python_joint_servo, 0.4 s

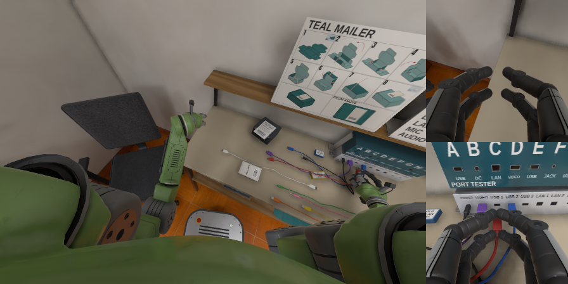R joints 75 -6 65 15 93 -64 12, 419 -682 57, 89 -28 -35, -30 -95 0, 0, tips 18 -6 146, 18 6 147, -18 9 148, -18 -9 148. L joints -6 -28 57 90 151 85 -110, 585 156 161, 74 -2 -67, -2 -100 1, 13, tips 18 15 146, 18 -14 147, -18 -14 147, -18 14 147. Torso joints 702. Base. Camera 100 7 733, 52 7 -85, 13 -99 0
right.servo_j([1.303, -0.109, 1.134, 0.269, 1.629, -1.110, 0.208])
right.gripper.move(0.000)
right.move_thumb(0.018, -0.006, 0.146)
right.move_index(0.018, 0.006, 0.147)
right.move_middle(-0.018, 0.009, 0.148)
right.move_ring(-0.018, -0.009, 0.148)
left.servo_j([-0.112, -0.482, 0.995, 1.577, 2.641, 1.490, -1.913])
left.gripper.move(0.013)
left.move_thumb(0.018, 0.015, 0.146)
left.move_index(0.018, -0.014, 0.147)
left.move_middle(-0.018, -0.014, 0.147)
left.move_ring(-0.018, 0.014, 0.147)
torso.move(0.702)
base.move(0.000, 0.000, 0.000)

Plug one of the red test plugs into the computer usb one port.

right.servo_j([1.289, -0.103, 1.151, 0.256, 1.581, -1.093, 0.239])
right.move_thumb(0.018, -0.003, 0.144)
right.move_index(0.018, 0.002, 0.144)
right.move_middle(-0.018, 0.000, 0.144)
right.move_ring(-0.018, 0.000, 0.144)
left.servo_j([-0.113, -0.480, 0.994, 1.576, 2.640, 1.489, -1.912])
left.move_thumb(0.018, 0.015, 0.147)
left.move_index(0.018, -0.015, 0.147)
left.move_middle(-0.018, -0.015, 0.147)
left.move_ring(-0.018, 0.015, 0.147)
